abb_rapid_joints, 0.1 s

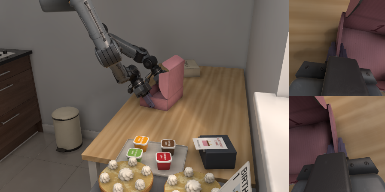R joints 23 11 -91 68 38 -77 89, 399 -91 21, 48 -39 -78, -63 -77 0, 10. L joints 15 8 -26 56 -22 -22 6, 549 80 24, 51 -41 -76, -64 -77 -1, 11. Torso joints 694. Base. Camera 110 -1399 648, 17 90 -39, 98 -19 -2
T_ROB_R: MoveAbsJ [23.1,11.3,-90.8,67.9,38.5,-77.5,89.1], vmax, fine, tool0;
T_ROB_R: g_MoveTo 10.0;
T_ROB_L: MoveAbsJ [14.7,8.1,-26.3,55.8,-21.8,-22.1,5.7], vmax, fine, tool0;
T_ROB_L: g_MoveTo 11.0;
Set_torso [694.3];
Set_base [0.0,0.0,0.0];

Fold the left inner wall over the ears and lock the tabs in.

T_ROB_R: MoveAbsJ [22.6,11.7,-88.9,69.0,37.5,-77.3,88.5], vmax, fine, tool0;
T_ROB_R: g_MoveTo 28.0;
T_ROB_L: MoveAbsJ [14.9,8.3,-26.1,58.3,-22.7,-25.7,6.9], vmax, fine, tool0;
T_ROB_L: g_MoveTo 27.8;
Set_base [0.1,-0.1,0.0];
